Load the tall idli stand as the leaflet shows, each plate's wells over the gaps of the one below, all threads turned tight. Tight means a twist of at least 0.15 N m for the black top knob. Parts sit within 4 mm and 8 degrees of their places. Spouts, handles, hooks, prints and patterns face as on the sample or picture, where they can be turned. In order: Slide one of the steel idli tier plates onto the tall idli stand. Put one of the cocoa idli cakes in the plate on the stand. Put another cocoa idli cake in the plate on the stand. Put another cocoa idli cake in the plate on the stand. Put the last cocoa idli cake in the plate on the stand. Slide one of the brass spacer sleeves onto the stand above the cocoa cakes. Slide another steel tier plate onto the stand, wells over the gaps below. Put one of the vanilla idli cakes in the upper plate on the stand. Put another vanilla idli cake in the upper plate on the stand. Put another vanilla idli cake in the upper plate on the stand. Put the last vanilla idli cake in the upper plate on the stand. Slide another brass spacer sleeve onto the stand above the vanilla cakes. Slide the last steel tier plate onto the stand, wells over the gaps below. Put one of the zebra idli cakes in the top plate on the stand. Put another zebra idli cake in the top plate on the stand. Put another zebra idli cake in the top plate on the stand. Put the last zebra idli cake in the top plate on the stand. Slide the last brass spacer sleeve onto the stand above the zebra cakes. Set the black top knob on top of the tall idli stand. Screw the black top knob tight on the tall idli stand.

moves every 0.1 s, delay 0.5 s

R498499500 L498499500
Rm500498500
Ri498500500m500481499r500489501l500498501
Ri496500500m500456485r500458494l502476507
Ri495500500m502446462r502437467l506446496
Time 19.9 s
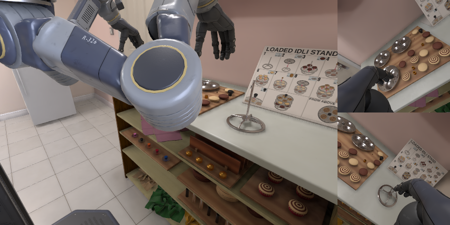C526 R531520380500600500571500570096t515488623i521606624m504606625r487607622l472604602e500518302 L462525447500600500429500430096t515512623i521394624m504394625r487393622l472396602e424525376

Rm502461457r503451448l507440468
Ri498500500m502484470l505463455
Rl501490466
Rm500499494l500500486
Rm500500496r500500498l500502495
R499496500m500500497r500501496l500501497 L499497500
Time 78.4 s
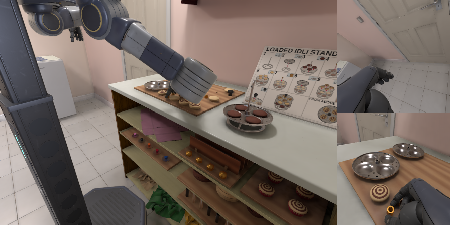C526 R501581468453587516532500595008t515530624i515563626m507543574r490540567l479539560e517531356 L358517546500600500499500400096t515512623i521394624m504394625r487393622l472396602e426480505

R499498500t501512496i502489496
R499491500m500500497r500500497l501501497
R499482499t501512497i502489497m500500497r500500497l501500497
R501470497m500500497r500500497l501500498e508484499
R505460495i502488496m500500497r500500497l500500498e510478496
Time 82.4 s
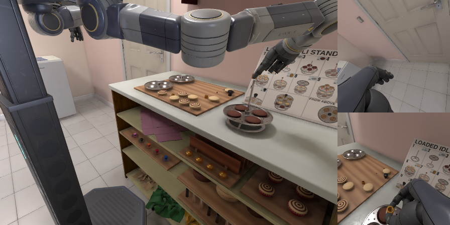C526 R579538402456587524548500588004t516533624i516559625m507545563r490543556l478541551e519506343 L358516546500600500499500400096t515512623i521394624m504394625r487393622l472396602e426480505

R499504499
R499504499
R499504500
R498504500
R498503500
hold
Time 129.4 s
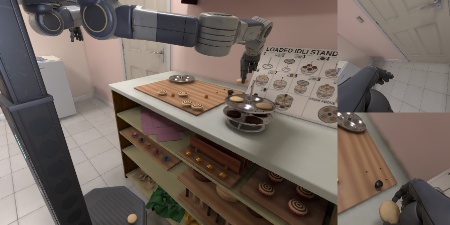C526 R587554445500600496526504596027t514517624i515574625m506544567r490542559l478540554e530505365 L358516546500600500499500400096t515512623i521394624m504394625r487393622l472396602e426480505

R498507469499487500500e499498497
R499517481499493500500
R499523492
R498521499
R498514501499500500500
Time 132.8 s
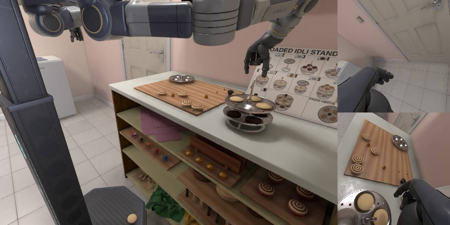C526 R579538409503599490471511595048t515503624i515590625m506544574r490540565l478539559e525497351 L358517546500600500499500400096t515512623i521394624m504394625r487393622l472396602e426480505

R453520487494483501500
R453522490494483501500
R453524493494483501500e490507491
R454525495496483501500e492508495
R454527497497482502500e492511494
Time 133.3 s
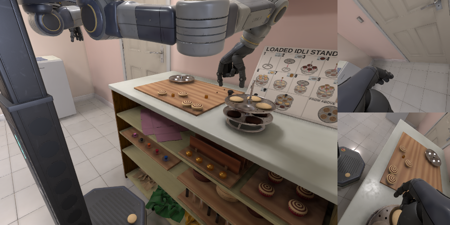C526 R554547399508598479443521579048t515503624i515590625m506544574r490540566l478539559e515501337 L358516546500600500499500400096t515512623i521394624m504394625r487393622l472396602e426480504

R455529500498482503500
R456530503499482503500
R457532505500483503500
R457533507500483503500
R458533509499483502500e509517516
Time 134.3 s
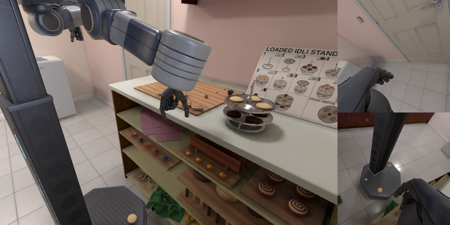C526 R505577396519595476406525523048t515503624i515590625m506544574r490540566l478539559e507516332 L358517546500600500499500400096t515512623i521394624m504394625r487393622l472396602e426480504

R459534510499484503500
R460535509500484503500
R462536508500483503500
R464538506500482503500
R467540504500482503500
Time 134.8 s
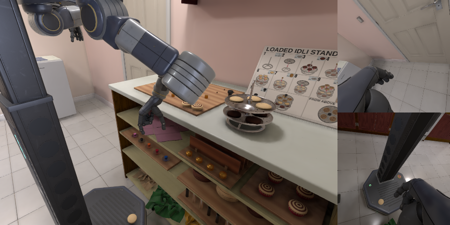C526 R483596403522596481403521491048t515503624i515590625m506544574r490540566l478539559e513528346 L358517546500600500499500400096t515512623i521394624m504394625r487393622l472396602e426480504

R471542503500482503500
R476545500500484505500e480523524
R481547498502485507500e480519515
R486549495503486510500e482515510
R490550493503487511500e482514508
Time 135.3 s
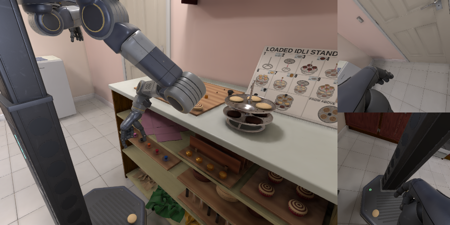C526 R462617408523597487410516459048t515503624i515590625m506544574r490540566l478539559e512544367 L358517546500600500499500400096t515512623i521394624m504394625r487393622l472396602e426480504

R494548492503489510500
R498543491503490509500
R500532492502492507500
R501520495501495505500
R500509497
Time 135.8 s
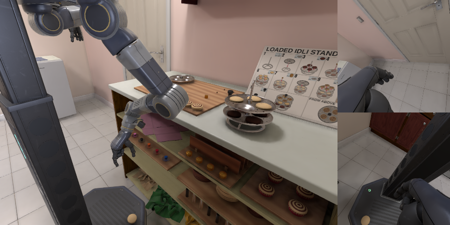C526 R450642408515599494425507434048t515503624i515590625m506544574r490540566l478539559e502556380 L357517546500600500499500400096t515512623i521394624m504394625r487393622l472396602e426480504

R500503499
R500500499
hold
hold
R500502500 L500502499
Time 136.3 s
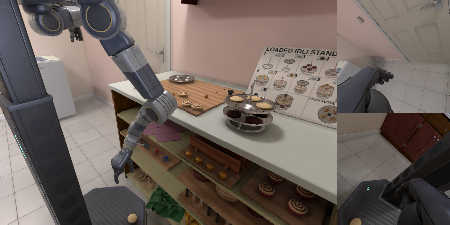C526 R447663405500600499437500422048t515503624i515590625m506544574r490540566l478539559e494561383 L358517546500600500499500400096t515512623i521394624m504394625r487393622l472396602e426480504

R500506500e500507499 L500506499e501507500
R499511499e501512499 L499511499e500512500
R500515499e501516499 L499514499e500516500
R500518500e500518500 L500518499e500519500
R500522499e498521500 L500522499e501522500
R500525499e497522501 L500524498e501524500
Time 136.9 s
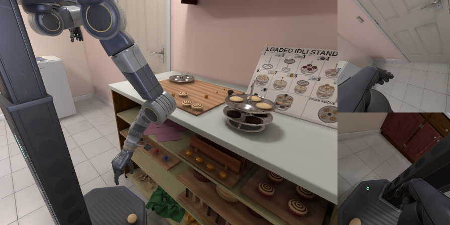C526 R448664405500600499437500422048t515503624i515590625m506544574r490540566l478539559e493561383 L358517546500600500499500400096t515512623i521394624m504394625r487393622l472396602e426480504

R500524500e498522501 L499523498e501523500
R500522500e499521500 L499522499e501522500
R500521499e500520500 L500520499e500521500
R500519499e501519500 L500518499e501520500
R500519499e501519500 L500519499e500520500
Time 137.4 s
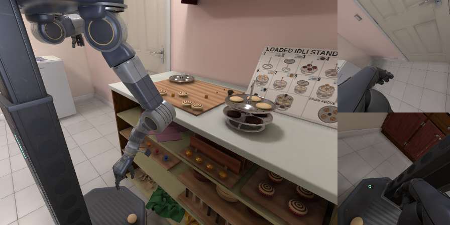C526 R448673405500600499437500422048t515503624i515590625m506544574r490540566l478539559e493571383 L358526547500600500499500400096t515512623i521394624m504394625r487393622l472396602e426489505

R500519500e501520499 L499519499e500520500
R499520500e500521499 L499520499e500521500
R500521500e500521500 L500520499e501521500
R500520499e501520500 L500519499e501521499
R500520499e501520500 L500520498e500521500
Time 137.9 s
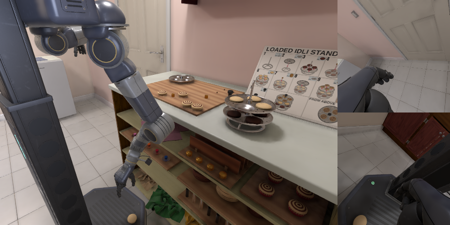C526 R448686405500600499437500422048t515503624i515590625m506544574r490540566l478539559e492582383 L358539546500600500499500400096t515512623i521394624m504394625r487393622l472396602e426501505

R500520499e500520500 L499519498e500521500
R500520500e499520500 L499520499e500521500
R499519500e500520500 L500519499e500520500
R499520499e501520500 L500519499e501520499
R500520499e501520500 L500519499e500521500
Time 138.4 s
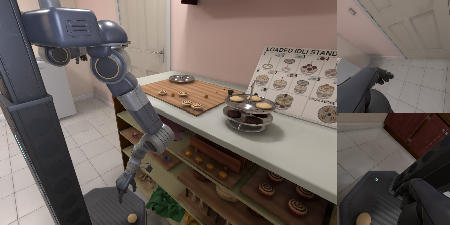C526 R448697405500600499437500422048t515503624i515590625m506544574r490540566l478539559e492594383 L358550547500600500499500400096t515512623i521394624m504394625r487393622l472396602e426513505

R500519500e500520499 L500519499e500521500
R500520500e500520499 L499520499e500521500
R500521499e500521500 L499520499e500521500
R500521499e500521500 L500521499e501521500
R500520500e501520500 L500520499e501520499
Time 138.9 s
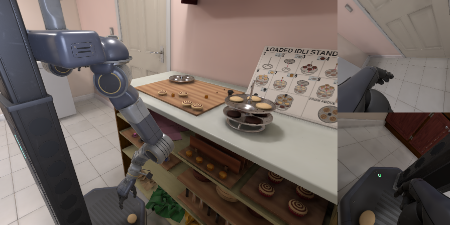C526 R447708405500600500437500422048t515503624i515590625m506544574r490540566l478539559e492605383 L358561546500600500499500400096t515512623i521394624m504394625r487393622l472396602e426524505

R500520500e501520500 L500519499e500521500
R500518500e502520499 L500517499e500520500
R500514500e504518498 L499514499e500518499
R500510499e503513499 L500510499e500513500
R500506499e501506500 L500505499
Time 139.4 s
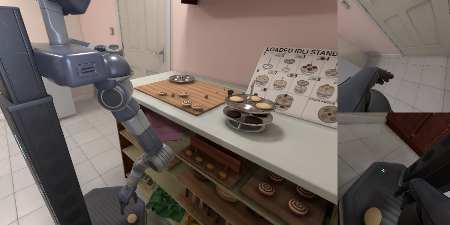C526 R448720404500600499437500422048t515503624i515590625m506544574r490540566l478539559e492617383 L357573546500600500499500400096t515512623i521394624m504394625r487393622l472396602e426535505

hold
hold
hold
hold
R501502499502500502500t500505500i500494500
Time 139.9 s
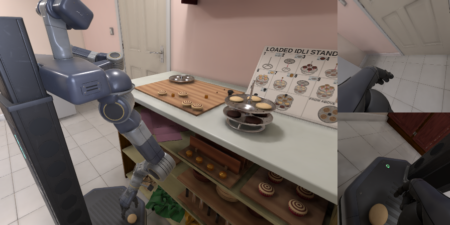C526 R448728405500600499437500422048t515503624i515590625m506544574r490540566l478539559e494626383 L357581546500600500499500400096t515512623i521394624m504394625r487393622l472396602e426545504

R502504498504499504500
R504507497506499507500i500495500
R506509496508500509500t500504500i500495500
R505509496508500509500t500504500i500495500
R503509497506500508500t500504500i500495500
R502511499504500505500t500504500i500495500
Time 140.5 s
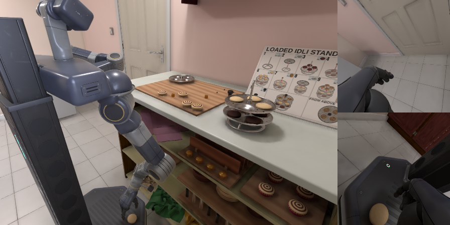C526 R448729405500600500437500422048t515503624i515590625m506544574r490540566l478539559e494627382 L358582546500600500499500400096t515512623i521394624m504394625r487393622l472396602e426545504

R500514500t500503500i500495500
R499514501t500504500i500495500
R498512501t500504500i500495500
R498507500t500504500i500495500
R500503500500500500500t501500500i500499500
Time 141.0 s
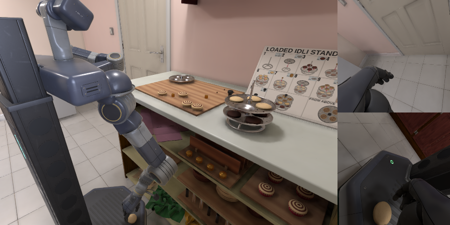C526 R449734403484598513438500422035t515511624i515579625m506544574r490540566l478539559e495625377 L358582546500600500499500400096t515512623i521394624m504394625r487393622l472396602e426545504

Rt501505499i501495499m500500499r500500499
Rt501506499i501494499m500500497r500500497l501501498
hold
Rm500500497r500500497l501501497
Rm500500497r500500497
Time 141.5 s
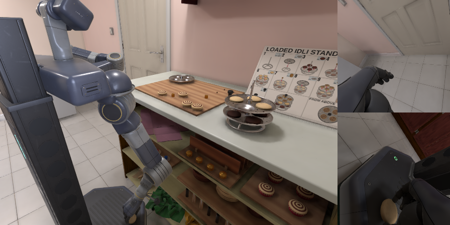C526 R449740404482597514438500422029t514515624i515574625m506544574r490540566l478539559e490628379 L358582546500600500499500400096t515512623i521394624m504394625r487393622l472396602e426545504

Rt500505500m500500497l500500498
hold
R500499500m500500497r500501499l500501498
R500492500
R500484500
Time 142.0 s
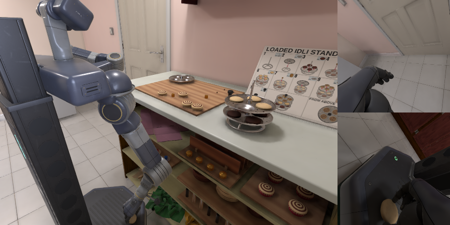C526 R449740404482597514438500422028t515516624i515574625m506544570r490540562l479540556e490628379 L358582546500600500499500400096t515512623i521394624m504394625r487393622l472396602e426545504

R500480500t500505500i500495500r500501499
R500482499t500504500i500496500
R500489499t500502500i500500501m500500508r500499507l500498506
Rt500504500i500498501r500499507
Rt500504500i500497500
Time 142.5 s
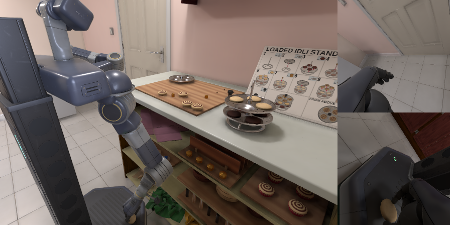C526 R449738404482597514438500422024t515518624i515571625m506544566r490541560l478541554e491628378 L358582546500600500499500400096t515512623i521394624m504394625r487393622l472396602e426545504

Rt500504500i500495500
Rt500504500i500495500
Rt500504500i500495500
Rt500504500i501495500
Rt500504500i501495500
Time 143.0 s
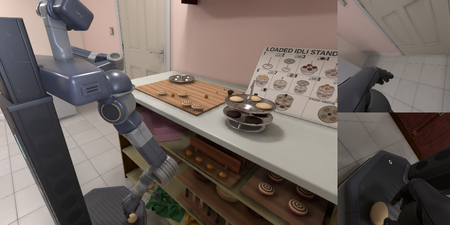C526 R449731404482597514438500422015t515524624i515566626m507543573r490540565l478539559e497624376 L358582546500600500499500400096t515512623i521394624m504394625r487393622l472396602e426545504

Rt500504500i501495500
Rt499504500i500495500
Rt499504500i500495500
Rt500504500
Rt500494500i499510499
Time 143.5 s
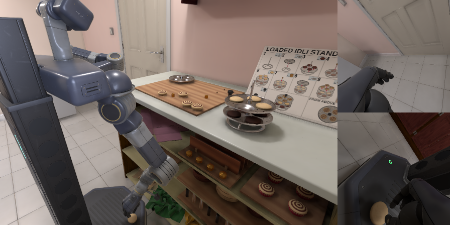C526 R449731404482597514438500422005t515531624i516559626m506544574r490540566l478539560e497624376 L358582546500600500499500400096t515512623i521394624m504394625r487393622l472396602e426545504

Rt500485500i498521500
Rt500477500i499528499
Rt500476500i499527500
hold
Ri500508500
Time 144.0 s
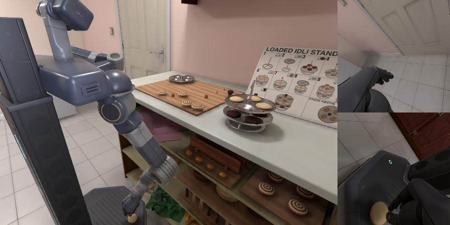C526 R449731404482597514438500422000t515536624i516552626m506544574r490540566l478539560e497624376 L358582546500600500499500400096t515512623i521394624m504394625r487393622l472396602e426545504

hold
hold
hold
hold
hold
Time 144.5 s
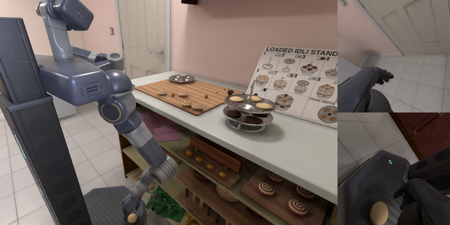C526 R449731404482597514438500422042t515508625i515587626m506544574r490540566l478539560e497624376 L358582546500600500499500400096t515512623i521394624m504394625r487393622l472396602e426545504

hold
R501500499
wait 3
R501506500
R502512501
R501514500
R501514500
R500513500
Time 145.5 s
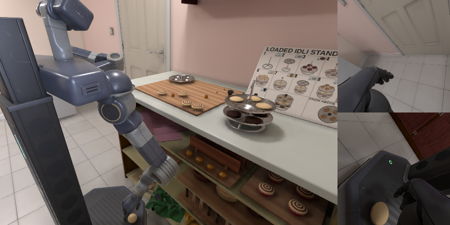C526 R449731404482597514438500422046t515505624i515589626m506544574r490540566l478539560e497624376 L358582546500600500499500400096t515512623i521394624m504394625r487393622l472396602e426545504

R500511500
R500506500
hold
R500500499
hold
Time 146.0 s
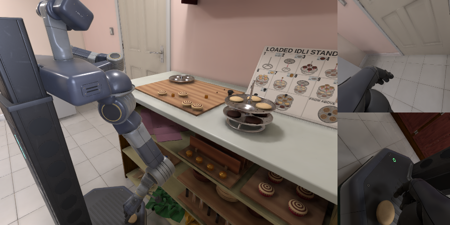C526 R450737404482597514438500422046t515505624i515589626m506544574r490540566l478539560e492627378 L358582546500600500499500400096t515512623i521394624m504394625r487393622l472396602e426545504

Rt500504500i500497500
Rt500505500i500496500
Ri500496500
Rt500504500i500496500
Rt500504500i500496500
Ri500496500
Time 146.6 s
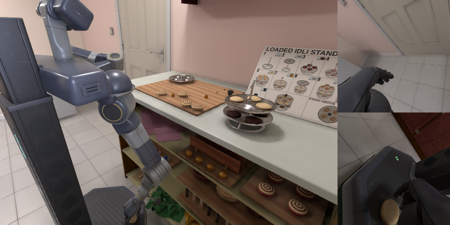C526 R450740404482597514438500422045t515506624i515588626m506544574r490540566l478539560e490629379 L358582546500600500499500400096t515512623i521394624m504394625r487393622l472396602e426545504

Rt500503500i500495500
Rt500503500i500495500
Rt500504500i500495500
Rt501500500i500499500
Rt501504499i501495499m500500499r500500499l501500499
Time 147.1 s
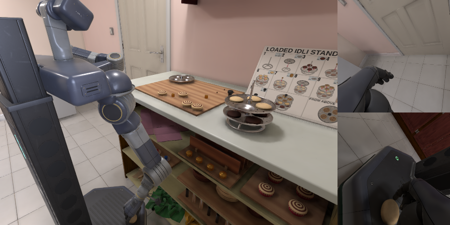C526 R450740404482597514438500422035t515513624i515582626m506544574r490540566l478539560e490628379 L358582546500600500499500400096t515512623i521394624m504394625r487393622l472396602e426545504

R500500500t501505499i501494499m500500497r500500497l501500497
Rt500506499i501494499
Rt500506500m500500497r500500497l501500497
Rm500500497r500500497
Rm500500497r500500497l500501498
Ri500495500m500500497r500501498
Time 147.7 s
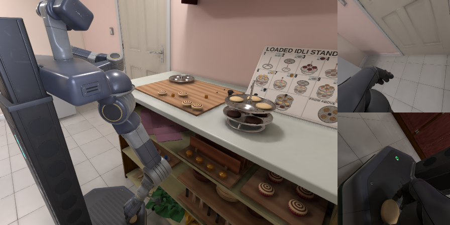C526 R450740404482597514438500422031t515514624i515578626m506544574r490540566l478539560e490628379 L358582546500600500499500400096t515512623i521394624m504394625r487393622l472396602e426545504

R500499500
R500495500
R500490499t499506499i500493499m500500499r499501499l500501499
R500489499
R500490500
